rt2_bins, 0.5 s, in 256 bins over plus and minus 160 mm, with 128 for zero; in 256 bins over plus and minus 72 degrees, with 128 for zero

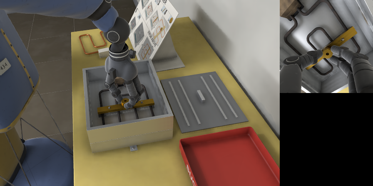R 637 -166 924, 0 0 -100, 89 -45 0, 20, tips 0 -21 176, 15 21 178, -15 21 178. Camera 795 -886 1580, -11 75 -65, 99 10 -5

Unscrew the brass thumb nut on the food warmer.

0 128 128 132 128 128 92 210 128 124 129 128 132 129 128 132 129
